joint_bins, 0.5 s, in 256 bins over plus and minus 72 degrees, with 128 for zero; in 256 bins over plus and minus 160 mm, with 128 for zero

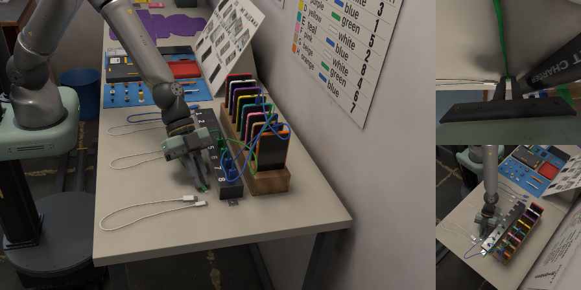R joints 29 32 -15 106 -80 14 106, 471 -477 16, 24 -67 -71, 94 34 0, 11. Torso joints 361. Base. Camera 335 -1148 621, 20 78 -59, 97 -22 4

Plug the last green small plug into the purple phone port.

132 117 135 130 139 137 104 0 128 128 128 128
